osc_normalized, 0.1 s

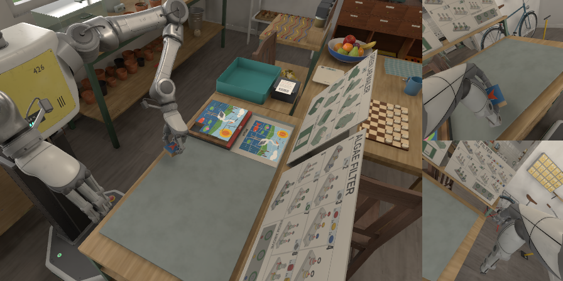R 486 -177 343, 0 0 -100, 100 0 0, 104, tips 9 -10 133, 25 112 135, 7 113 135, -11 113 131. L 419 229 76, -8 -27 -96, -96 29 0, 28, tips 15 -20 123, 17 -80 124, 7 -48 68, -11 -46 60. Base. Camera 874 -339 835, -32 63 -70, 89 46 1

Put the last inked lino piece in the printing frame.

[0.000, 0.000, 0.000, 0.000, 0.000, 0.000, -1.00, 0.000, 0.000, 0.000, 0.000, 0.000, 0.000, 0.000, 0.000, 0.000, 0.000, 0.000, 0.000, 0.002, 0.131, 0.003, 0.000, 0.000, 0.000, 0.75, 0.000, 0.000, 0.000, 0.000, 0.000, 0.000, 0.000, 0.000, 0.000, 0.000, 0.000, 0.000, 0.000, 0.000, 0.000]
